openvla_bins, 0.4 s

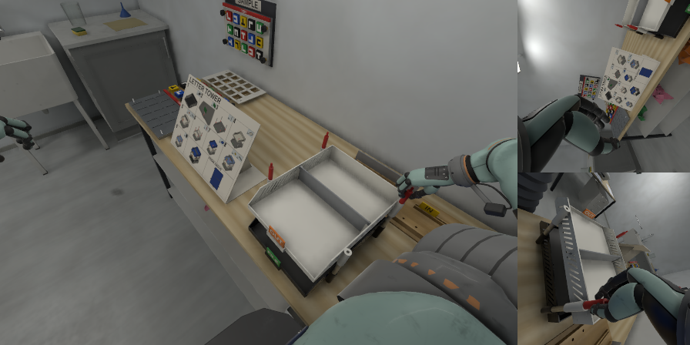R 368 54 576, 9 52 85, -92 -27 26, 6, tips 13 29 105, 18 49 105, 4 46 106. L -419 -37 394, -36 25 90, -63 64 -44, 28, tips 12 -19 105, 18 -60 106, 3 -60 105. Base. Head -34 46. Camera 668, 2 -68 -73

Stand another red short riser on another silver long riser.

128 127 126 128 128 128 24 129 120 130 128 132 129 128 132 130 128 128 128 128 128 128 89 128 128 128 128 128 128 128 128 128 128 128 128 128 128
